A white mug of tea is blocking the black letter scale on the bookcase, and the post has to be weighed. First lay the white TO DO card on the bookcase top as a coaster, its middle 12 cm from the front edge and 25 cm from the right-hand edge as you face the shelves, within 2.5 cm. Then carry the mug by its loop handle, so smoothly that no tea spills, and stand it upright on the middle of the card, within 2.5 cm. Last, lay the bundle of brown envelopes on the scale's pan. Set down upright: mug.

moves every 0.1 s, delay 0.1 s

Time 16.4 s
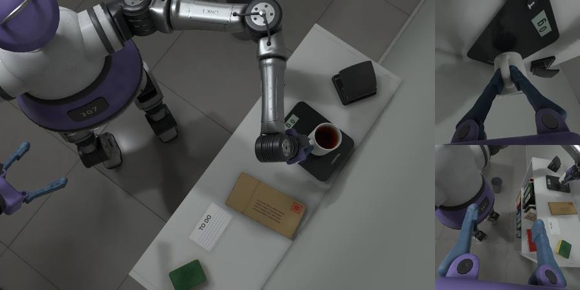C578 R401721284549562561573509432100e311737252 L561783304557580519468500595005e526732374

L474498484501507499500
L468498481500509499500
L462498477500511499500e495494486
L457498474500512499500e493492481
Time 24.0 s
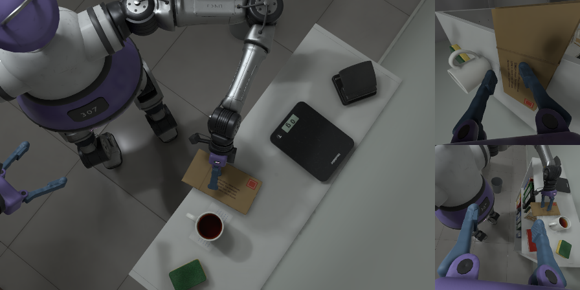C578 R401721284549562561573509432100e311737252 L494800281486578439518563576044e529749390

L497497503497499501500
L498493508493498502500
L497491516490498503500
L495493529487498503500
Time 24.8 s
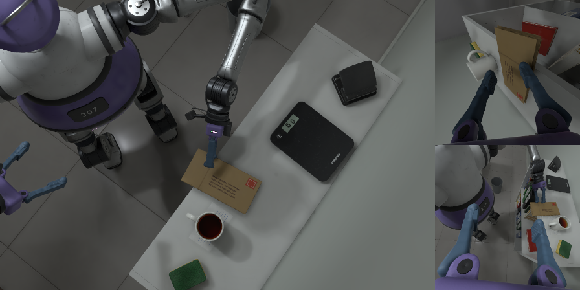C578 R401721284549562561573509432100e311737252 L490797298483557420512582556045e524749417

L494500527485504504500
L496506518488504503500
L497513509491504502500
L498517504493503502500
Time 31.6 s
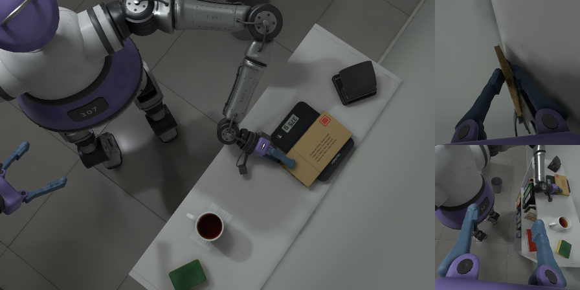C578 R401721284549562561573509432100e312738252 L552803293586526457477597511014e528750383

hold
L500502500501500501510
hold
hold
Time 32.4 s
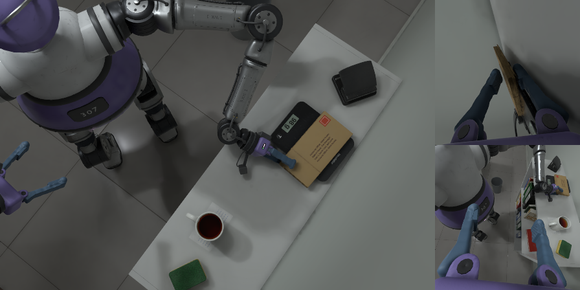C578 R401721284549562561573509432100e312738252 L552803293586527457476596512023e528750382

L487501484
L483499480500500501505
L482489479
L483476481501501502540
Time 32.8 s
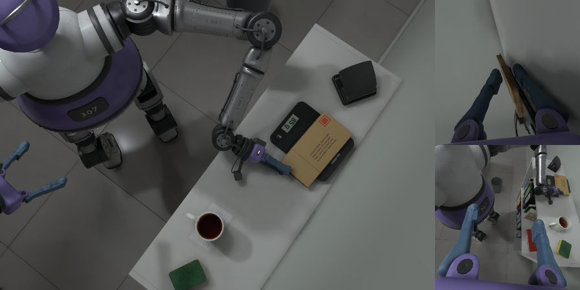C578 R401721284549562561573509432100e312738252 L546803286586528457475596512024e527750374

L485464483503501505538
L487459485504500508540
L488462487504500509526
L490469489504500507520
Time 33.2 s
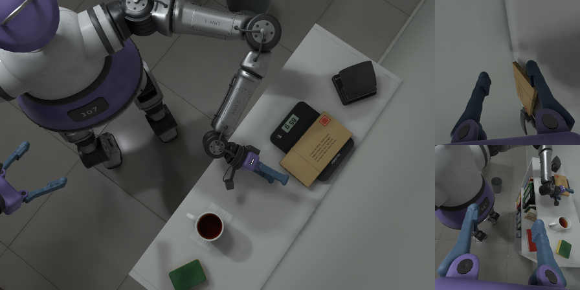C578 R401721284549562561573509432100e312738252 L541789280584535458468594516080e527745372

L493479493503500505500
L496488496
L499495498500500501500
hold
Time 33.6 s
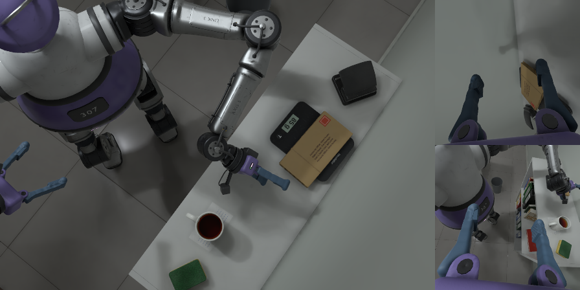C578 R401721284549562561573509432100e312738252 L537779276580544460461590520100e526740370

hold
hold
hold
hold
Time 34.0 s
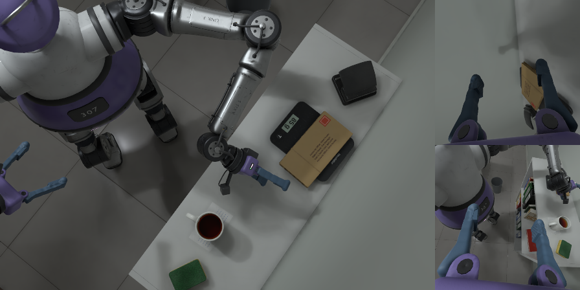C578 R401721284549562561573509432100e312738252 L537779276580544459461590520100e526740370

hold
hold
hold
hold
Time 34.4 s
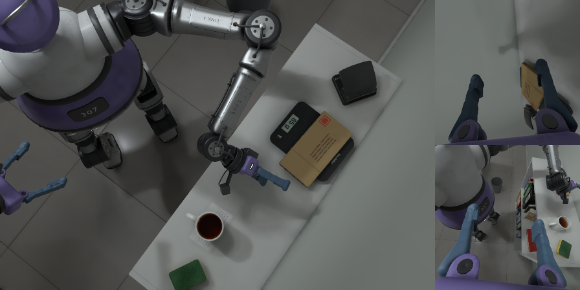C578 R401721284549562561573509432100e312738252 L537779276580544459461590520100e526740370

hold
hold
hold
hold
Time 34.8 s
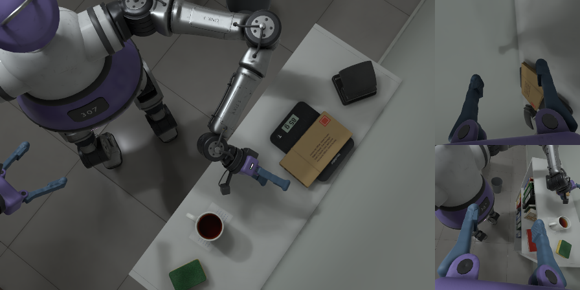C578 R401721284549562561573509432100e312738252 L537779276580544459461590520100e526740370

hold
hold
hold
hold
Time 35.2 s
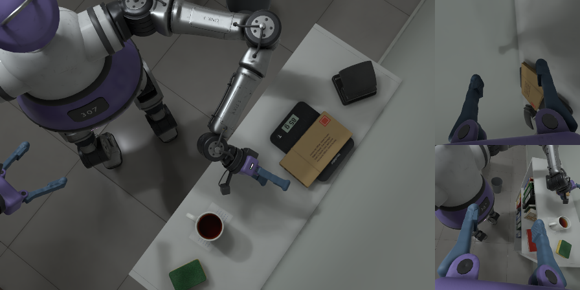C578 R401721284549562561573509432100e312738252 L537779276580544459461590520100e526740370

done
